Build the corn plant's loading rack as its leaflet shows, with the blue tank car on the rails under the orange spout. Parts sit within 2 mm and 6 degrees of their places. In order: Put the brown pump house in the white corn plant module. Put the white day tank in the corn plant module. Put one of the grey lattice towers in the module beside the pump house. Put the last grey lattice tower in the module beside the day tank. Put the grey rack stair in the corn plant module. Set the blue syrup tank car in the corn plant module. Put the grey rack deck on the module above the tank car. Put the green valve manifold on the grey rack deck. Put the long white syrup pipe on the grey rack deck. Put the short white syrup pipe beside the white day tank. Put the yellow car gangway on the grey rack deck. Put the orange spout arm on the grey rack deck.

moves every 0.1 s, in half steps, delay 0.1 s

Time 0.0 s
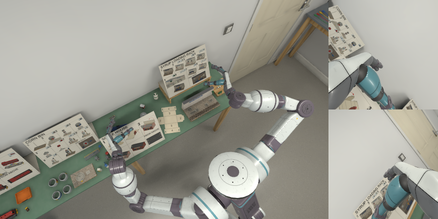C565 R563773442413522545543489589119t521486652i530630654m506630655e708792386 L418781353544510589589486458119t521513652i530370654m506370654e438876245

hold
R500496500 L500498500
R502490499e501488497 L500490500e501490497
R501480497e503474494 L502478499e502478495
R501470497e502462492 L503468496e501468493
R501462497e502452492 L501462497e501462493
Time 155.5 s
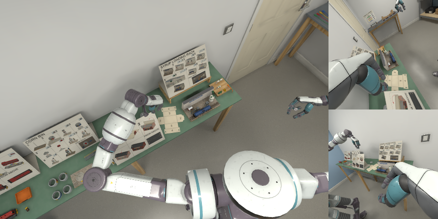C565 R697794376451571449428500570009t521537653i524579655m509554593e749766276 L474777379494600495420492441003t522458653i524425655m509446593e406750273

hold
hold
hold
hold
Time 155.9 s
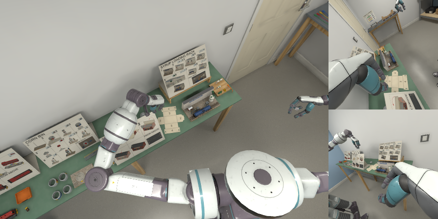C565 R696793376451571449428500570009t521537653i524579655m509554593e749766276 L474778379494600495420492441003t522458653i524425655m509446593e406750273

hold
hold
hold
hold
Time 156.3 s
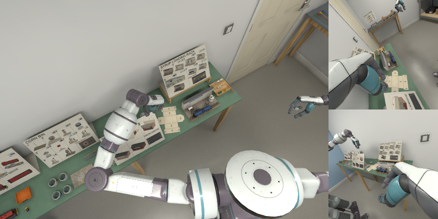C565 R697794376451571449428500570009t521537653i524579655m509554593e749766276 L474778379494600495420492441003t522458653i524425655m509446593e406750273

hold
hold
hold
L499500503
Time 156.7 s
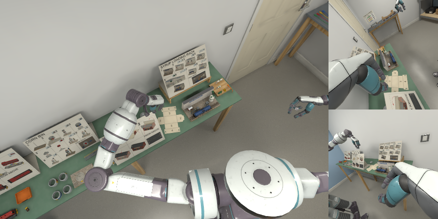C565 R697793376451571449428500570009t521537653i524579655m509554593e750766276 L474778379494600495420492441003t522458653i524425655m509446593e406750273

L497500504500498500500
L497500506
L495500507502498499500
L496500509502498499500
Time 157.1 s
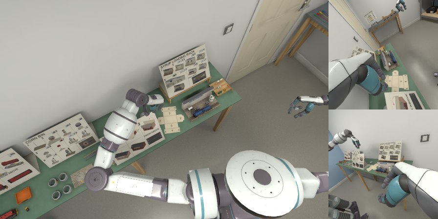C565 R697793376451571449428500570009t521537653i524579655m509554593e750766276 L473778380494600495420492440003t522458653i524425655m509446593e407750273

L496500509502496499500e501510506
L494500510
L493502513502496499500
L492498515502494499500
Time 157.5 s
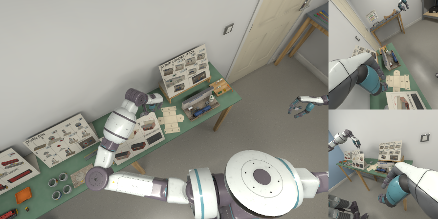C565 R697794376451571449428500570009t521537653i524579655m509554593e750766276 L472778382495600495421493439003t522458653i524425655m509446593e407752274

L490500515502494499500e502512508
L488502516502494499500
L487504518502494499500
L488502520502494499500e501512506
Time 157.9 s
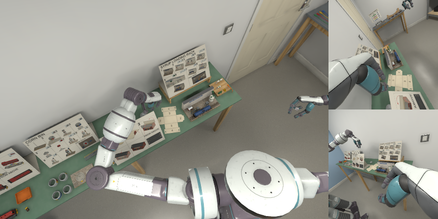C565 R697793376451571449428500570009t521537653i524579655m509554593e750766276 L470778386496600497424495435003t522458653i524425655m509446593e407753275

L485502519504492498500e502516508
L484504520504492498500e501516506
L482506521502492499500e501516506
L482502521504490498500e502516504
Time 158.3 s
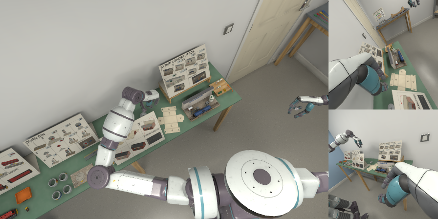C565 R697794376451571449428500570009t521537653i524579655m509554593e750766276 L467779390498600498428497431003t522458653i524425655m509446593e407756276

L477502521504490498500e502518504
L477508521503490496500e502520504
L476508522503490496500e502520504
L474506523503488496500e502520504
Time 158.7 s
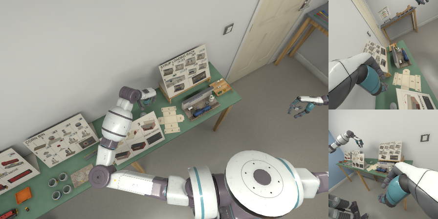C565 R697793376451571449428500570009t521537653i524579655m509554593e750765276 L462779395500600500433500426003t522458653i524425655m509446593e407760277

L471512522503486496500e502524504
L468510522503486496500e503524501
L465510519503486496500e503522501
L462512518503486496500e503526496
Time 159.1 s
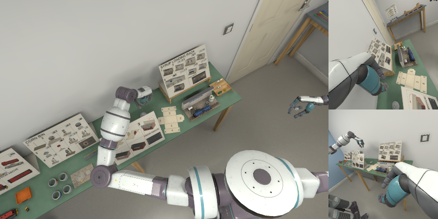C565 R697793376451571449428500570009t521537653i524579655m509554593e750766276 L457781399503600501440503420003t522458653i524425655m509446593e408764278

L461520516501486497500e504530498
L457516516503484496500e502528492
L454518516502484495500e502528492
L452524512500482496500e502530492
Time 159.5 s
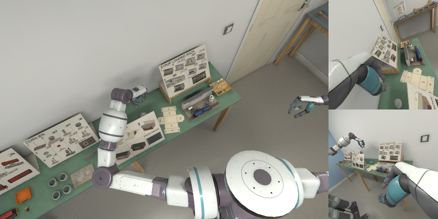C565 R697793376451571449428500570009t521537653i524579655m509554593e750765276 L448784402506600503449505414003t522458653i524425655m509446593e408770277

L449520511500482496500e503530489
L447522508500482496500e503526489
L444526505500482496500e503530485
L439528501500480496500e504530482
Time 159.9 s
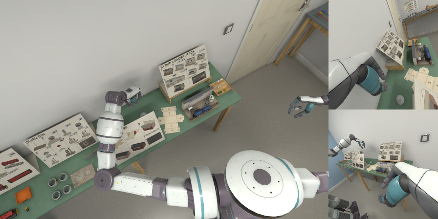C565 R697793376451571449428500570009t521537653i524579655m509554593e750766276 L438789404510599504460507409003t522458653i524425655m509446593e409776275

L436532498500480496500e505534479
L434530495500480496500e505528479
L433536490498478496500e504528478
L432532487498478496500e503526476
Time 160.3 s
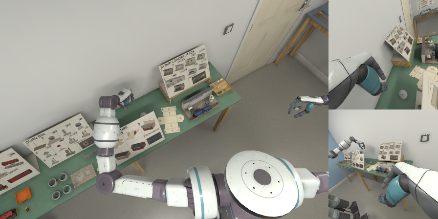C565 R697793376451571449428500570009t521537653i524579655m509554593e750766276 L423796403514599505476508403003t522458653i524425655m509446593e410783270

L428534484498478496500e505526475
L428534480498478496500e504524473
L425534474497478499500e504522470
L425542470496478497500e504524470
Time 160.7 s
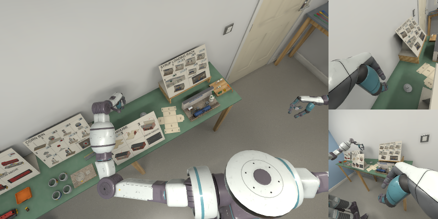C565 R697794376451571449428500570009t521537653i524579655m509554593e749766276 L408803399516599506492508401003t522458653i524425655m509446593e411789265

L424536468496478497500e505520468
L423538462496478497500e505518468
L424538459496478500500e505518468
L423536455496478500500e504516466
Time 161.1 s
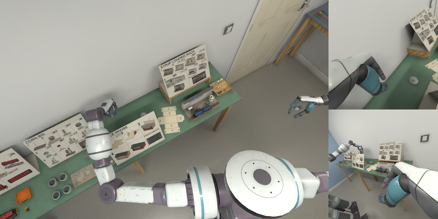C565 R697793376451571449428500570009t521537653i524579655m509554593e750766276 L394809393517598507506506400003t522458653i524425655m509446593e412792260

L424536452495478498500e505514463
L425534449495478498500e505510463
L426532447496478500500e505508463
L429530443496478500500e505508463
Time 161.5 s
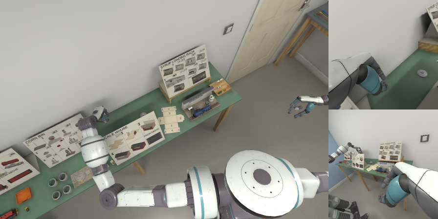C565 R697793376451571449428500570009t521537653i524579655m509554593e750766276 L377817381518598507523503403003t522458653i524425655m509446593e413796251

L430528442496478500500e505506463
L434526440496480500500e504504466
L436526439494480501500e504502466
L437524438495482503500e504502466
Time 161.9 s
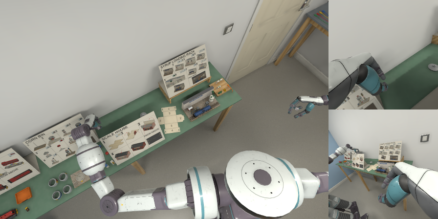C565 R697793376451571449428500570009t521537653i524579655m509554593e750765276 L365822370518598507536501407003t522458653i524425655m509446593e414797246

L440520439495482503500e503500467
L443516440496482502500e504500469
L447516440496484500500e504498470
L450512441496484502500e503496471
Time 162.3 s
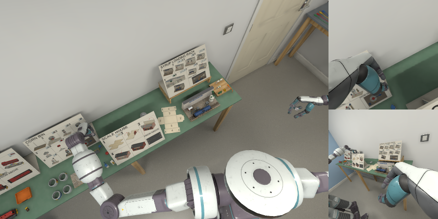C565 R697794376451571449428500570009t521537653i524579655m509554593e749766276 L353826358516598507547498412003t522458653i524425655m509446593e415798239

L453514441495484503500e502496474
L456512444495486503500e503498476
L459504449496488502500e502494478
L463508452496488502500e502494478
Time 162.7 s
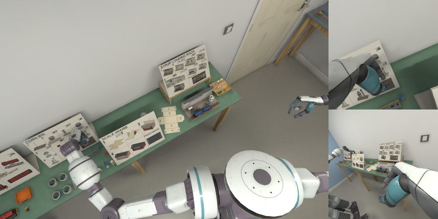C565 R697793376451571449428500570009t521537653i524579655m509554593e750766276 L342829345514599506557497418003t522458653i524425655m509446593e417797232

L466506454496488502500e503496480
L470504457496490502500e502496483
L473502462496492502500e502494483
L477504465496492502500e501496486
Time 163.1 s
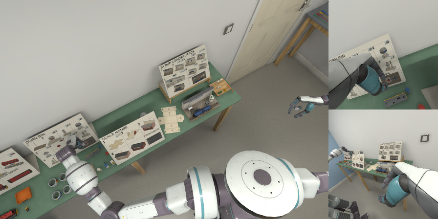C565 R697793376451571449428500570009t521537653i524579655m509554593e750765276 L336829337513599505562496422003t522458653i524425655m509446593e417797229

L479502470498492501500e501496488
L482500475498494501500e501496490
L487500480498496501500e500494491
L490500485498496501500
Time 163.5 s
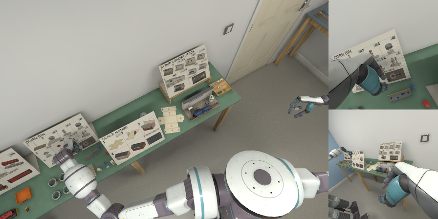C565 R697793376451571449428500570009t521537653i524579655m509554593e750765276 L332830331513599505566495425003t522458653i524425655m509446593e418796226

L494500489
L497500495
hold
hold
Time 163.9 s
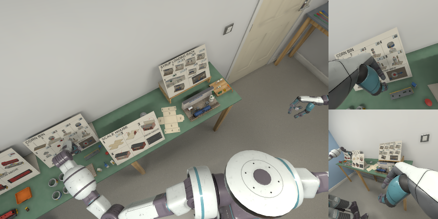C565 R697793376451571449428500570009t521537653i524579655m509554593e750766276 L331830329512599504567495426003t522458653i524425655m509446593e418796225

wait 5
L502516499
L502536499
L502558499
L500572500
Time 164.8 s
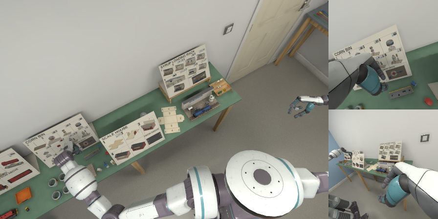C565 R697794376451571449428500570009t521537653i524579655m509554593e750766276 L331836329512599504567495426003t522458653i524425655m509446593e419798225

L500586500
L500592500e510524501
L500586500
L499574498
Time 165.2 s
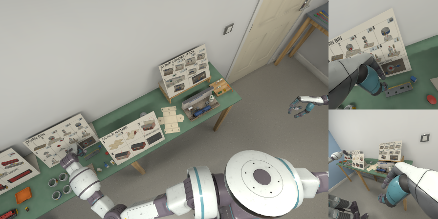C565 R697793376451571449428500570009t521537653i524579655m509554593e750766276 L331854329513599504567494426003t522458653i524425655m509446593e421803226

L500556500
L502538499
L502518499
hold
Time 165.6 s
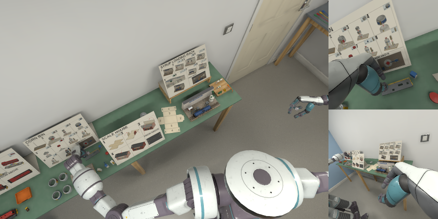C565 R697793376451571449428500570009t521537653i524579655m509554593e750766276 L331863329512599504567494426003t522458653i524425655m509446593e422806227

hold
L500500500
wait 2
L513512511
L525522521
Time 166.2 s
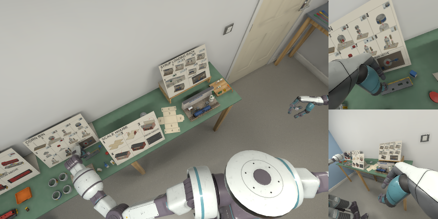C565 R697793376451571449428500570009t521537653i524579655m509554593e750766276 L331863329512599504567495426003t522458653i524425655m509446593e422806227

L527530522
L520530516
L512532509
L506530503500502500500
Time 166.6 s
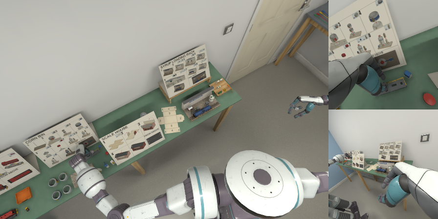C565 R697794376451571449428500570009t521537653i524579655m509554593e750766276 L336868332512599504567495426003t522458653i524425655m509446593e423809227

L503518501
L500508500
hold
hold
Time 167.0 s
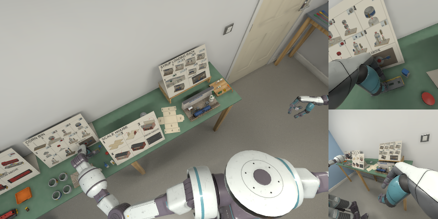C565 R697793376451571449428500570009t521537653i524579655m509554593e749766276 L337872333512599504567495426003t521459653i524425655m509446593e424810228

hold
hold
L502506499500498500500
hold
hold
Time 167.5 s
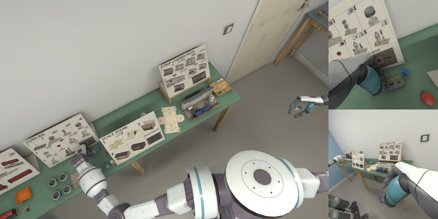C565 R697794376451571449428500570009t521537653i524579655m509554593e750766276 L337872333512599504567495426002t521458653i524425655m509446593e424810228

hold
Lt500495500i500505500
Lt500494500i500506500
Lt500494500i500507500
L499508498t501493500i501507500
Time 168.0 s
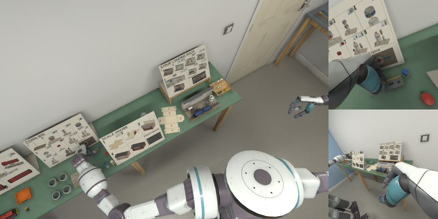C565 R697794376451571449428500570009t521537653i524579655m509554593e750766276 L337871333512599504567495426000t521455654i524430656m509446593e424810228

Lt501494499
Lt501495498i501507497m500500499
Lt501490496i502511496m500500496
Lt502487495i503514494
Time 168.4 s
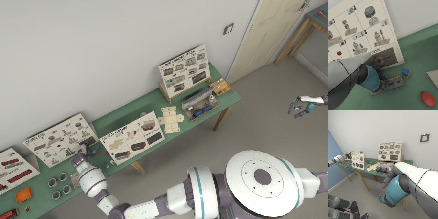C565 R697794376451571449428500570009t521537653i524579655m509554593e750766276 L337871333512599504567495426000t521452653i525435655m509446592e424810228

Li502511495m500500496
L501500497i501509496m500500496
L501488497i501508496m500500496
L500474500
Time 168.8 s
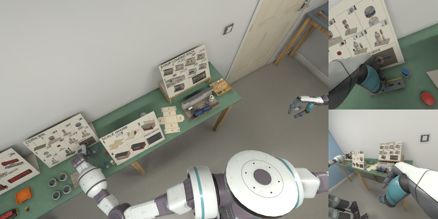C565 R697794376451571449428500570009t521537653i524579655m509554593e750766276 L337871333512599504567494426000t520453653i525438654m509446586e424810227

L498466501m500500496
L500474500
L502488499t504485495i501507497m500500496
hold
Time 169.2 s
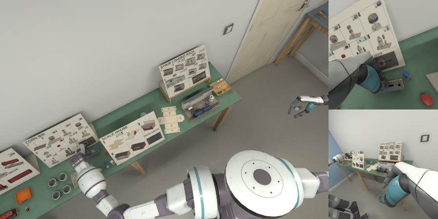C565 R697793376451571449428500570009t521537653i524579655m509554593e750766276 L337866333512599504567495426000t520453653i526438654m509446582e423808226

L498500501i501507497m500499497
hold
hold
hold
L500484500
